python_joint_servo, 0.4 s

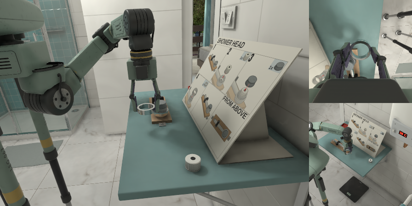R joints -58 114 63 128 55 95 -157, 534 -81 88, 0 1 -100, -99 16 0, 56. Torso joints 525. Camera 483 -644 327, 13 92 -38, 98 -17 -6
arm.servo_j([-1.021, 1.996, 1.103, 2.226, 0.959, 1.652, -2.740])
arm.gripper.move(0.056)
torso.move(0.525)

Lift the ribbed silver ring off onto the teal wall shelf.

arm.servo_j([-0.971, 1.916, 1.190, 2.333, 1.068, 1.588, -2.655])
arm.gripper.move(0.047)
